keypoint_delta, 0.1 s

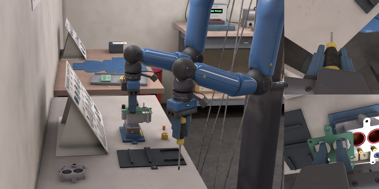R -28 596 1726, 0 100 -1, -13 1 99, 19. L 141 569 1397, 0 100 0, 79 0 61, 29. Base. Camera 746, 1 30 96, 100 -2 0

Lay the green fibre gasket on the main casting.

R498490548500500506501500497 L500500500478500482524500517 B500500500
